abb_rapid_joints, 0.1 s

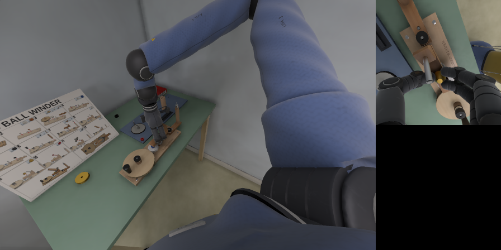R joints 119 30 -116 129 -65 13 3, 575 -91 78, -1 1 -100, -100 -5 1, 10, tips 0 -17 158, 15 14 159, -15 17 160. Torso joints 588. Base. Camera 129 -41 577, 63 -32 -70, -45 -89 0
MoveAbsJ [119.5,30.1,-116.4,129.1,-65.5,13.2,3.1], vmax, fine, tool0;
g_MoveTo 10.4;
Set_thumb [0.0,-17.4,157.7];
Set_index [15.2,13.7,159.2];
Set_middle [-15.2,17.2,160.0];
Set_torso [588.3];
Set_base [0.0,0.0,0.0];

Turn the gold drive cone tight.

MoveAbsJ [119.5,30.1,-116.4,129.1,-65.6,13.3,3.7], vmax, fine, tool0;
g_MoveTo 12.7;
Set_thumb [0.0,-19.7,157.8];
Set_index [15.2,15.8,159.3];
Set_middle [-15.2,19.1,160.2];
Set_base [0.0,-0.1,0.0];
